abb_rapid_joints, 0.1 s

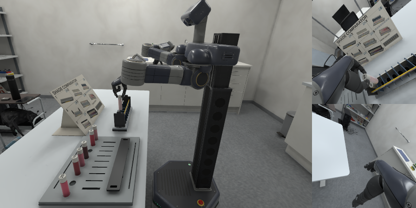R joints 40 103 85 86 -65 -93 -84, 222 -672 264, 0 0 -100, 76 -64 0, 96, tips 15 -12 123, 21 106 124, 4 106 125, -13 107 122, -28 104 102. L joints 21 97 -88 105 61 -86 86, 475 16 208, -1 0 -100, -100 0 1, 9, tips 15 -29 124, 16 -61 125, 7 -45 63, -10 -42 56, -22 -41 51. Torso joints 513. Base. Camera 288 955 550, -3 -92 -38, -100 2 4
T_ROB_R: MoveAbsJ [39.7,102.5,84.9,86.3,-65.0,-92.9,-84.1], vmax, fine, tool0;
T_ROB_R: g_MoveTo 96.0;
T_ROB_R: Set_thumb [15.0,-12.0,123.1];
T_ROB_R: Set_index [21.1,105.7,124.2];
T_ROB_R: Set_middle [4.0,106.3,125.3];
T_ROB_R: Set_ring [-12.5,106.7,121.6];
T_ROB_R: Set_little [-28.1,104.4,102.2];
T_ROB_L: MoveAbsJ [20.9,97.2,-88.2,105.3,60.8,-86.3,85.9], vmax, fine, tool0;
T_ROB_L: g_MoveTo 8.6;
T_ROB_L: Set_thumb [15.3,-29.4,123.9];
T_ROB_L: Set_index [15.9,-61.3,125.0];
T_ROB_L: Set_middle [6.9,-44.5,62.7];
T_ROB_L: Set_ring [-10.5,-42.4,56.0];
T_ROB_L: Set_little [-21.9,-41.4,51.1];
Set_torso [513.2];
Set_base [0.0,0.0,0.0];

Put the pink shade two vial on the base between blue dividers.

T_ROB_R: MoveAbsJ [39.7,102.6,84.9,86.2,-65.1,-93.0,-84.1], vmax, fine, tool0;
T_ROB_R: Set_thumb [14.9,-12.0,123.1];
T_ROB_L: MoveAbsJ [19.8,95.4,-90.1,105.3,58.5,-85.6,87.5], vmax, fine, tool0;
T_ROB_L: g_MoveTo 0.0;
T_ROB_L: Set_thumb [16.0,-38.0,121.6];
T_ROB_L: Set_index [17.2,-52.1,122.1];
T_ROB_L: Set_middle [6.9,-44.5,62.6];
T_ROB_L: Set_ring [-10.7,-42.6,55.7];
T_ROB_L: Set_little [-21.1,-40.5,51.7];
Set_base [-0.1,0.1,0.0];
